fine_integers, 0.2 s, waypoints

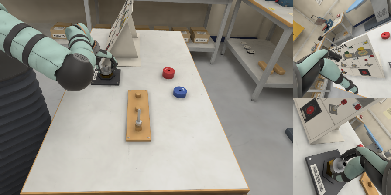R 411 -240 42, -1 1 -100, 97 -24 -1, 40, tips 14 13 104, 20 66 105, 5 65 105. L 459 -82 333, 0 0 -100, -100 0 0, 81, tips 13 10 103, 18 -89 104, 3 -90 105. Base. Camera 19 -908 525, 54 55 -64, 74 -67 5
41115,-24025,4176,-24639,-19318,26,4045,1377,1276,10429,2008,6618,10523,505,6545,10480,45950,-8164,33296,-22217,22204,28,8060,1270,1029,10332,1784,-8901,10427,344,-8950,10525,0,0,0

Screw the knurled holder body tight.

41187,-24008,4113,-28589,-12937,29,2698,1277,1276,10429,2008,6718,10523,505,6645,10480,46055,-8207,33239,-22224,22211,38,8060,1269,1029,10332,1784,-8901,10427,344,-8950,10525,-3,3,0
